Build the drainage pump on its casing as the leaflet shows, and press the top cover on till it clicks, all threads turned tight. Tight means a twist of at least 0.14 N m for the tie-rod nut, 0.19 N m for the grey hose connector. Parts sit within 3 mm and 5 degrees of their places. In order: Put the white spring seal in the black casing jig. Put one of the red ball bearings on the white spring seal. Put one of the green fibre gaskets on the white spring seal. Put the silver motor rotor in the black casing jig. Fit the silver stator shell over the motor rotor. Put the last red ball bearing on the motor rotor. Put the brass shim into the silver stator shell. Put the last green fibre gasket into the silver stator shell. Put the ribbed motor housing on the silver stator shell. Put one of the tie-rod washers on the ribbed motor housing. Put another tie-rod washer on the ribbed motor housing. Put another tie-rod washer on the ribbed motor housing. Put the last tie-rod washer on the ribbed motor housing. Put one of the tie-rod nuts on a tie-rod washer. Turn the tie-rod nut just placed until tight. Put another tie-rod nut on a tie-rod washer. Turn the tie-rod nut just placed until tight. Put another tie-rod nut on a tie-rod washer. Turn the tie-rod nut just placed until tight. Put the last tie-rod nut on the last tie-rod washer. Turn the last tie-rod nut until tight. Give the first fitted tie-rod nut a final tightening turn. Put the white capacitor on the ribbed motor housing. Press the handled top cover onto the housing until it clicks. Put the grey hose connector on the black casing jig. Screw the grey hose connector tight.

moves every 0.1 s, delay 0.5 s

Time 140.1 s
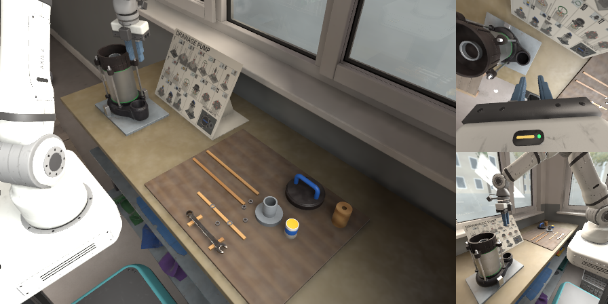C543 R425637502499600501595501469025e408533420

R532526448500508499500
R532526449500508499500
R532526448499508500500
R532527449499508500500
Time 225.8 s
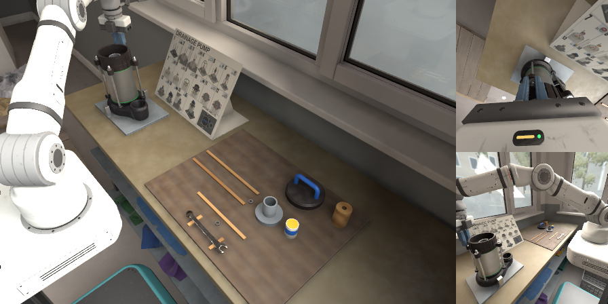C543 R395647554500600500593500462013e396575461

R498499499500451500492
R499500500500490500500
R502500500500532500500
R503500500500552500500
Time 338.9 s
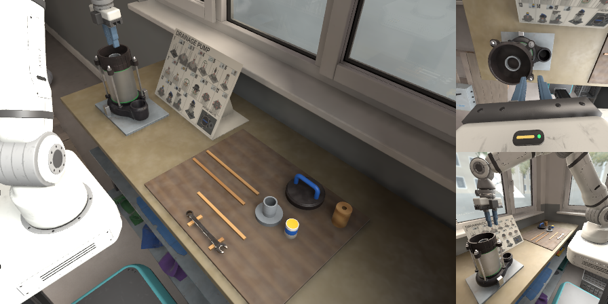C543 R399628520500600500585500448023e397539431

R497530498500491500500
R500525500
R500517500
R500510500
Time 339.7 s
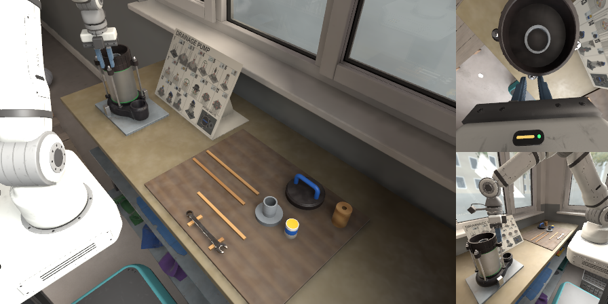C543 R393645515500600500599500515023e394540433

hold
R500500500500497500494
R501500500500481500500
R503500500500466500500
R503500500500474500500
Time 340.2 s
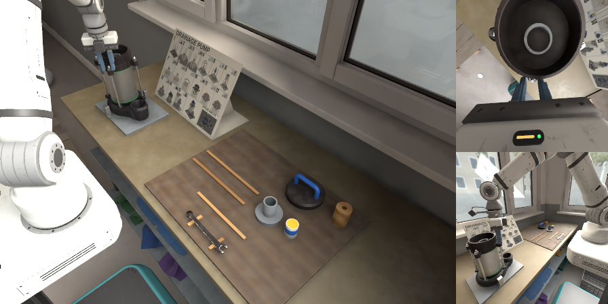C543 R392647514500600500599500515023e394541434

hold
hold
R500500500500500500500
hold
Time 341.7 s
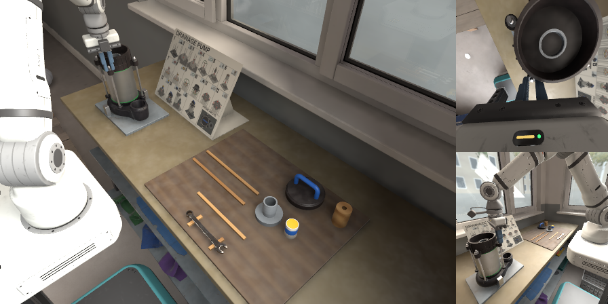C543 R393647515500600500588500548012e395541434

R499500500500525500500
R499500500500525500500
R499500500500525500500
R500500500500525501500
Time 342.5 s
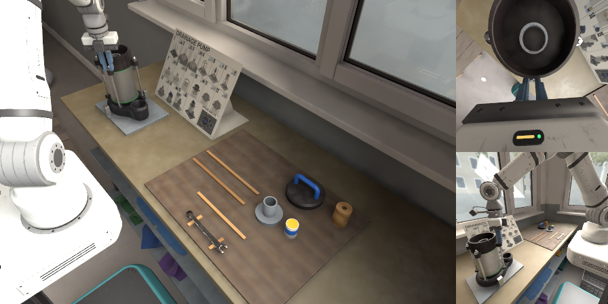C543 R393647514500600500600500498012e394541434

R500500500500499500510
R501500500500489500505
hold
hold
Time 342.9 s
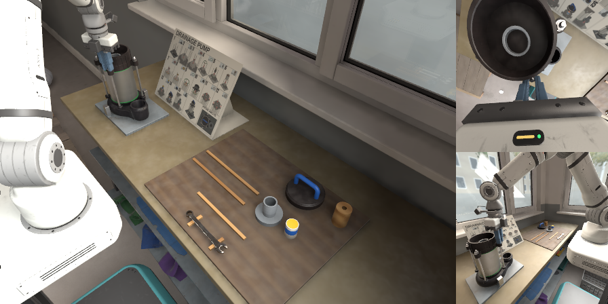C543 R392647514500600500594500466012e394541434

hold
R500500499500482500500
R500499499500465500500
R501499499500459499500
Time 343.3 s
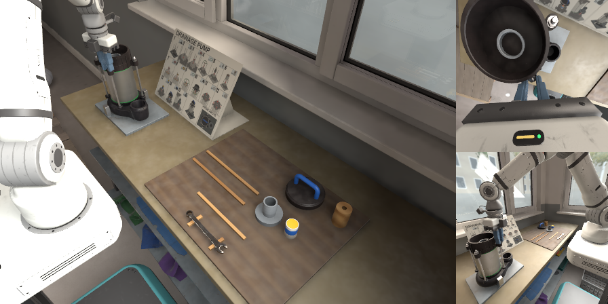C543 R392647515500600500591500458021e394541434

R502500500500459499500
R502500500500458500500
R502500500500461500500
R501500500500476500500
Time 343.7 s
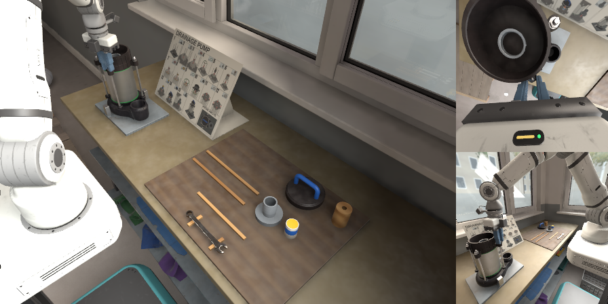C543 R392647514500600500597500475017e394541434

R500500500500491500500
hold
hold
R500499500500500500490
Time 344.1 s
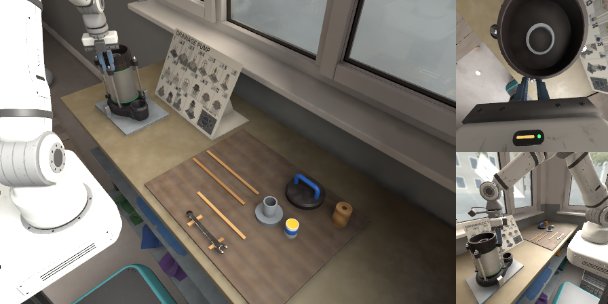C543 R393647514500600500596500528017e394541434

hold
hold
hold
hold
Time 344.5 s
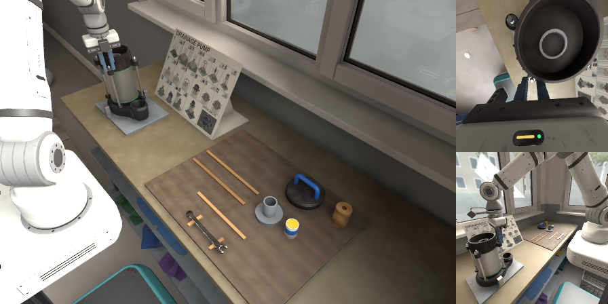C543 R393647514500600500587500549017e395541434

hold
R500500499500501500500
R499500499500504500500
R499500499500507500500
R500500500500498500500
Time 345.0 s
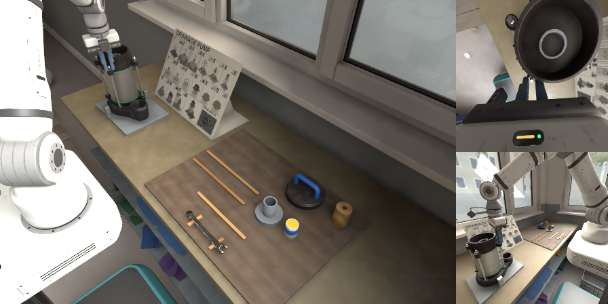C543 R393647515500600500587500549013e395541434

hold
hold
hold
hold
R500500500500504500500
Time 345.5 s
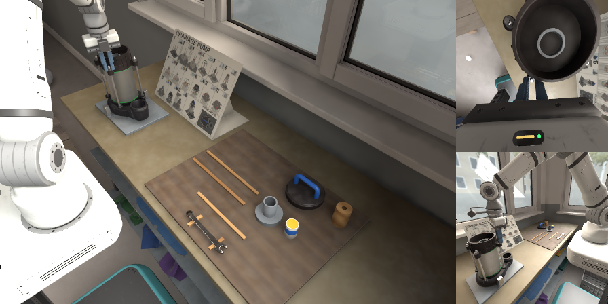C543 R393647515500600500589500545012e395541434

R500500500500509500500
R500500500500512500500
R500500500500511500500
R500500500500507500500
hold
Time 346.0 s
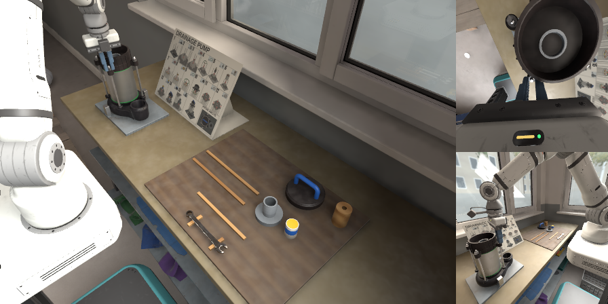C543 R393647515500600500588500548012e395541434

hold
R500500500500501500510
R500500500500501500505
hold
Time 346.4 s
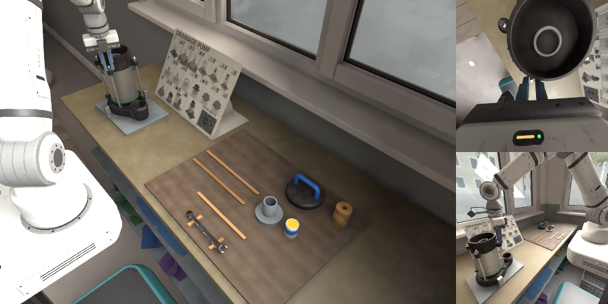C543 R393647514500600500593500536013e395541434

hold
hold
hold
R500492500
R500482500
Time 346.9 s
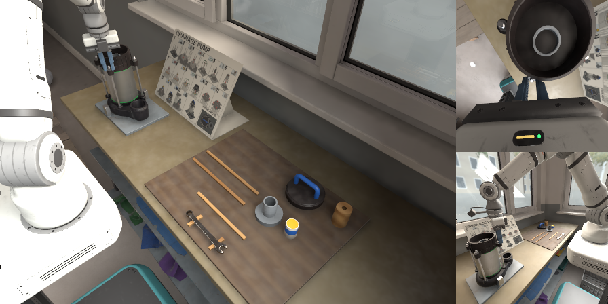C543 R393647515500600500594501535018e395541434

R500472500
R501469498500500500530
R508480492
R518494484500501500500
R532504472500503500500
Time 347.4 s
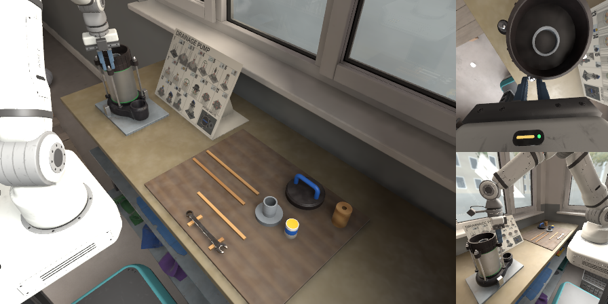C543 R393644515500600500594500535018e395540433

R542509463500504499500
R547512457500504499500
R549514455500504500500
R550514455500504500500
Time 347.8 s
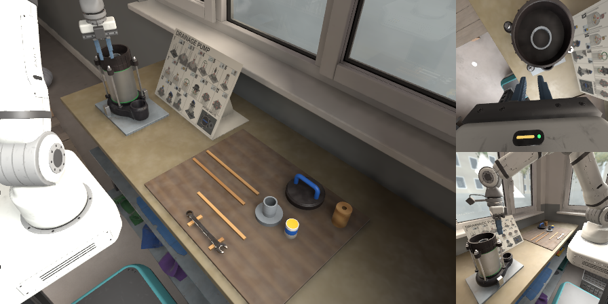C543 R397636511500600500594500534033e396536427

R550514455500504500500
R549514455499504499500
R549515455499504499500
R550515456500503499500
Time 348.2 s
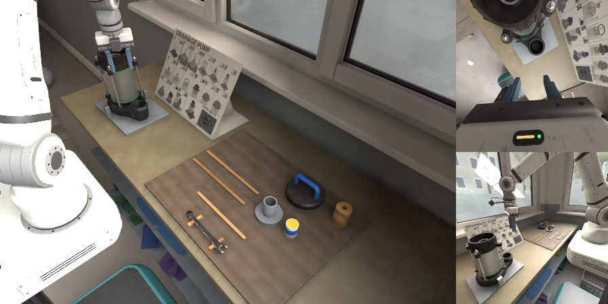C543 R416640494500600500596500528048e403530416

R551515456500503499500
R550515455499504499500
R550515455499504499500
R550515455499504499500
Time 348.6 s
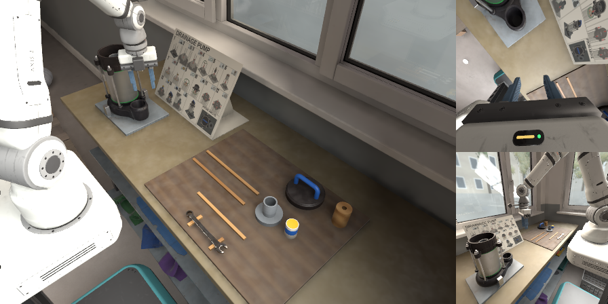C543 R437647474500600500597500523048e410527408

R551515455500504499500
R551516455500504500500
R551516455499504500500
R551515456499504499500
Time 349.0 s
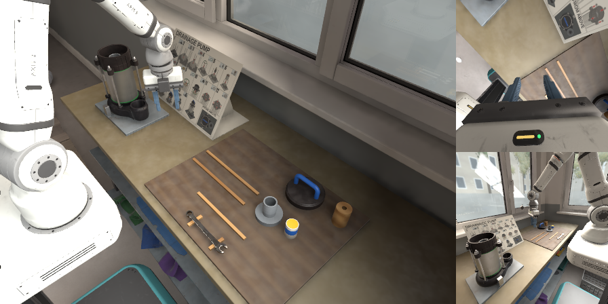C543 R455652457500600500598500518048e417527404

R550515456499504499500
R550516455499504499500
R551516455499504499500
R552516455499503499500
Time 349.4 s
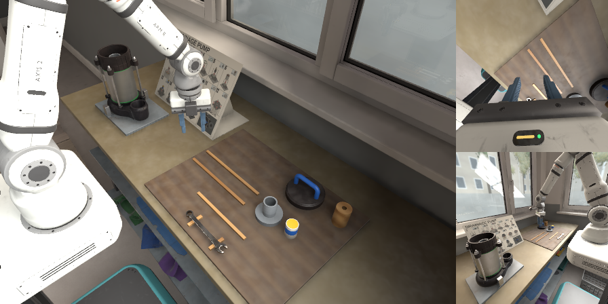C543 R476659437499600501599501512048e428529399

R551516455500503499500
R551517455500504499500
R551517455499504499500
R551517456499504500500
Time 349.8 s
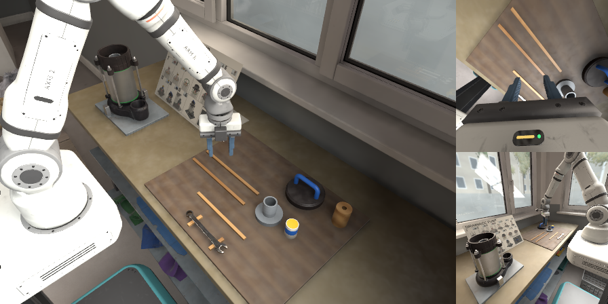C543 R500667416499600500600501505048e446536393

R549516457499504500500
R544515462500503499500
R536514468500503499500
R526510478
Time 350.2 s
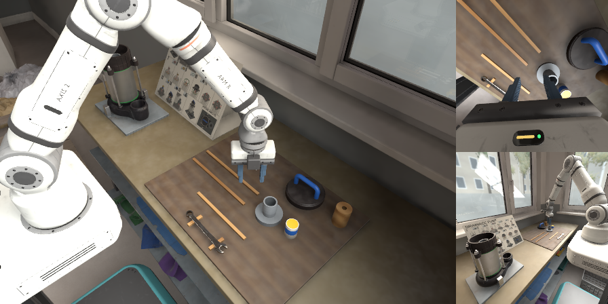C543 R521674396500600500600500500048e461545384

R516507487
R507503495
R502501499
hold
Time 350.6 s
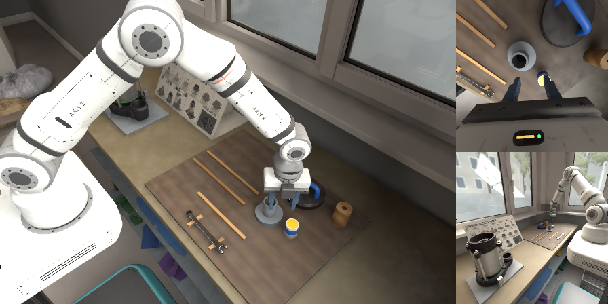C543 R538680381500600501600500495048e471553377

hold
R499508500
R499516500
R500523500
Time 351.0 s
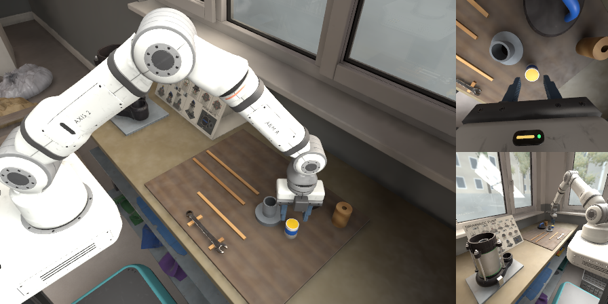C543 R543682376500600500600500494048e476559374

R501523500
R500518500
R500510500
R500504500
R500501500
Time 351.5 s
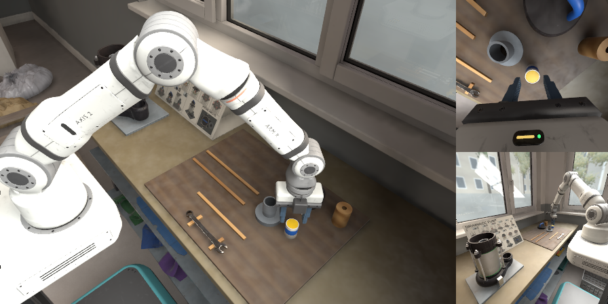C543 R543686376500600500600500494048e477561374

hold
R500500500500501500482
hold
R500499500500500500500
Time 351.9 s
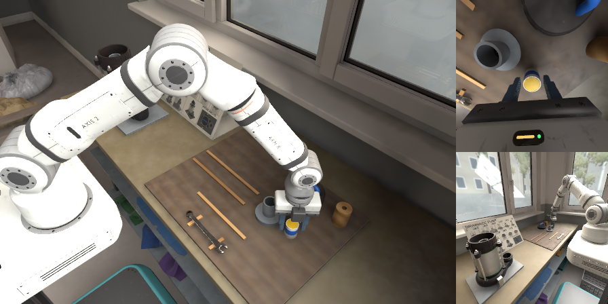C543 R543694376500600500600500494048e480566374

hold
hold
hold
R500500500500500500495
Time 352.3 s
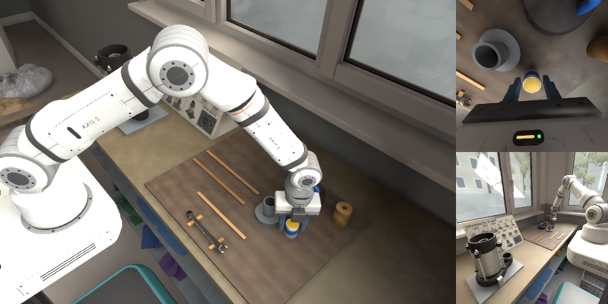C543 R543694376500600500600500493042e480566374

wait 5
R499491500
R498480501
R494464506500499500500
R487453513500498500500
R478448522500497500500
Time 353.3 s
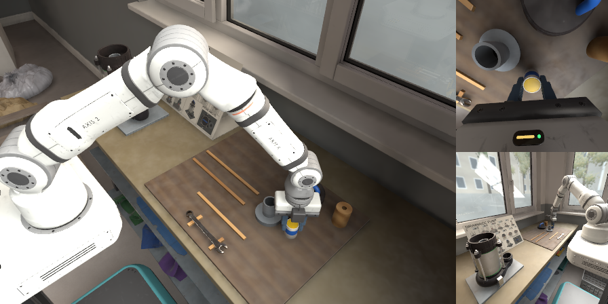C543 R543694376500600500600500494034e480566374

R470450530500496500500
R465456537500495501500
R461462541500494501500
R459468543500493501500
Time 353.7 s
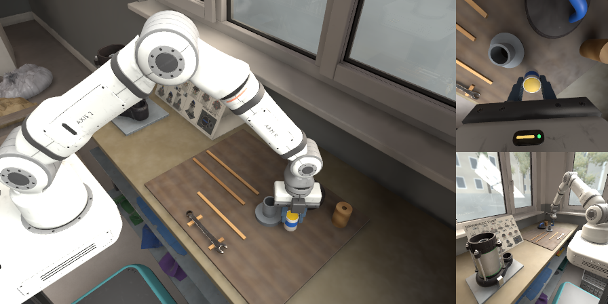C543 R541680379500600500600500495034e473556375

R457471544500494501500
R456474545501494501500
R456477547501493500500
R455479547500493500500
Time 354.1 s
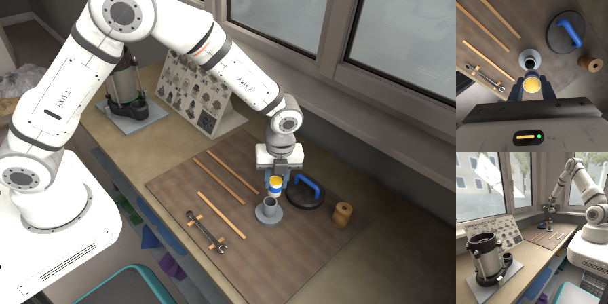C543 R529663391500600500600500501034e461544380

R454481548500493501500
R454483548501493501500
R455484548501493501500
R454485548500494501500
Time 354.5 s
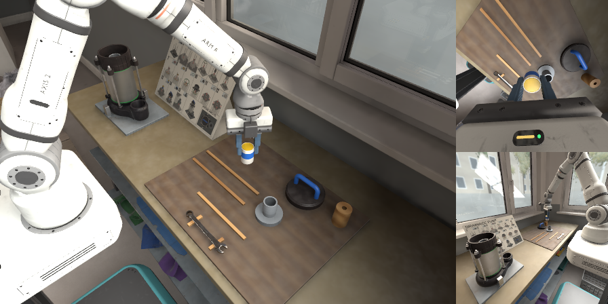C543 R511650410500600500599500511034e444533387

R453486549500494501500
R454487549501493501500
R454488549501493501500
R454489550501493500500
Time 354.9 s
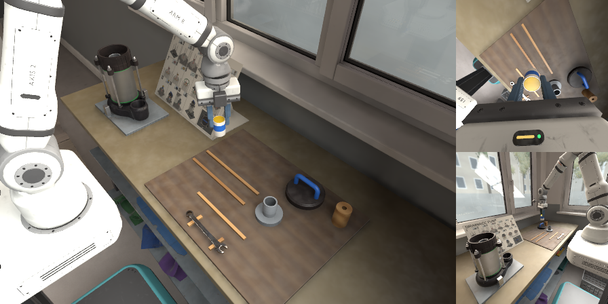C543 R492642431501600500598499521034e430527391

R453490550500493500500
R453491550500493501500
R453492549501493501500
R453492550501493501500
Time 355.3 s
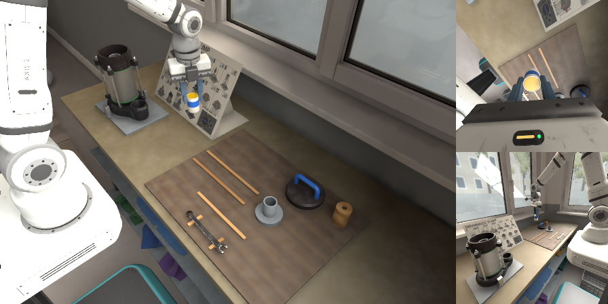C543 R472636451500600500595500531034e420525395

R452492550500493501500
R453493550500493501500
R453495550501493501500
R453495550501493501500
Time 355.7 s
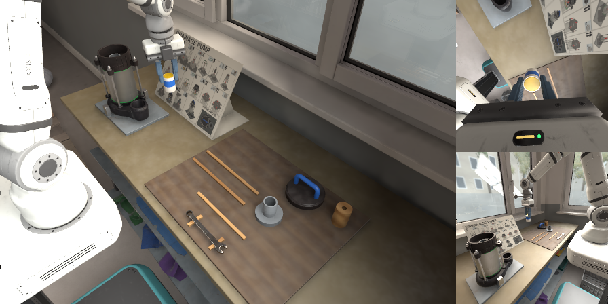C543 R450632475501600500591500541034e412526403

R452495550500493500500
R452496550500493500500
R453497549501493500500
R455498547501493501500
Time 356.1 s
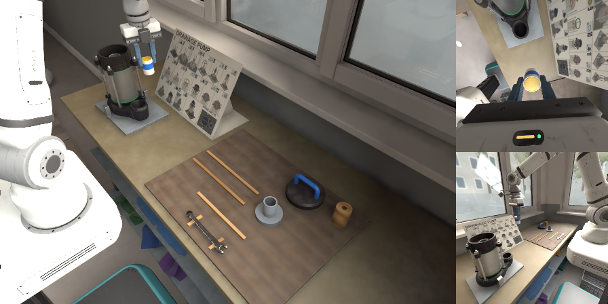C543 R430629496500600500586500551034e407530415

R458499545501494501500
R465501537500495500500
R474502527500496500500
R486506514
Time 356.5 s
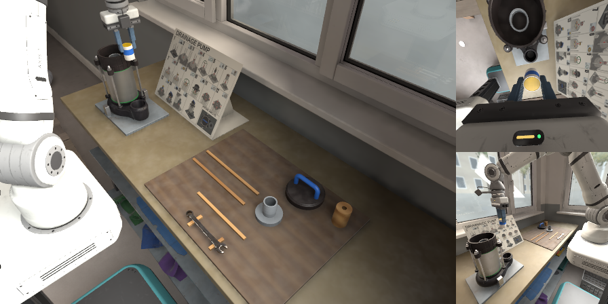C543 R412627515501600499581500558034e403536426

R495510505
R500510501
R501507500
hold
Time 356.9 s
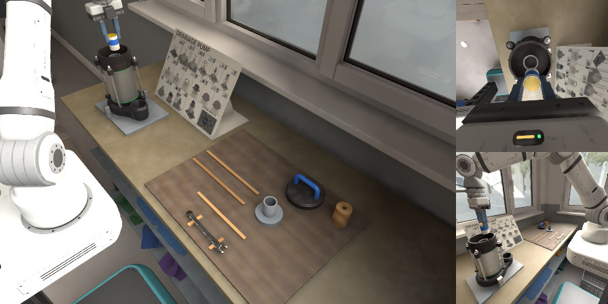C543 R396627532501600499576500565034e396547440

R500501500
R500500500
hold
R500500499
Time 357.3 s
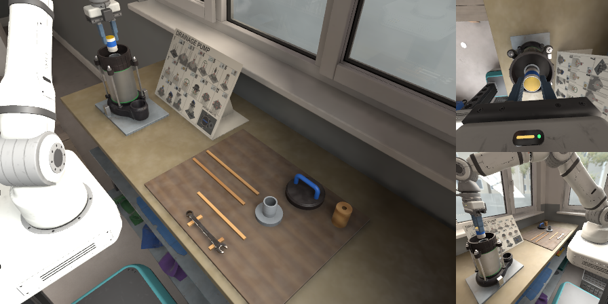C543 R393630535500600500575500566034e395550444

R500506499
R500512499
R500514499
R500512499
R500509500
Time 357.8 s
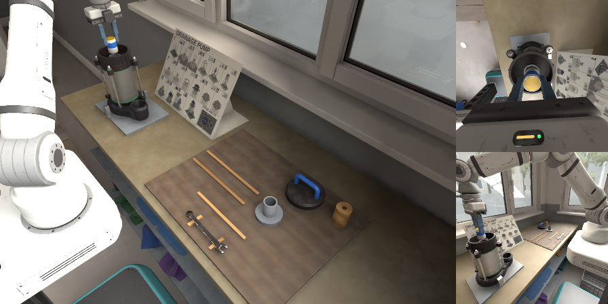C543 R393631535500600500575500566034e395551444

R500508500
R500505500
hold
hold
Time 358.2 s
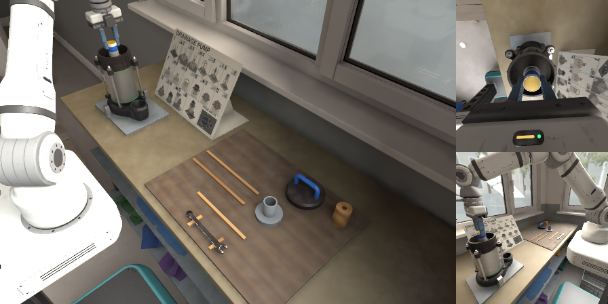C543 R394635534500600500575500566034e395551445

R500500500
R501500500500500500512
hold
hold
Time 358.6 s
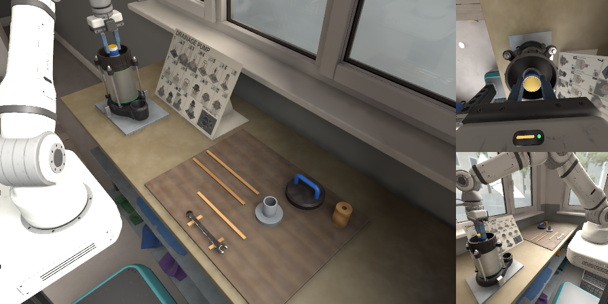C543 R394639534500600500575500566034e395552446

hold
hold
hold
R500491500
R500482500500500500486
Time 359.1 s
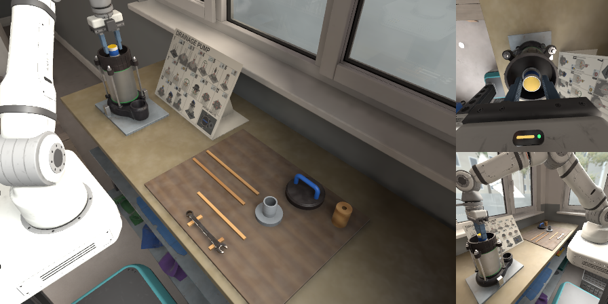C543 R394639534500600500575500566046e395552446

R501477499
R504478497
R515488489
R527500479
R540507470
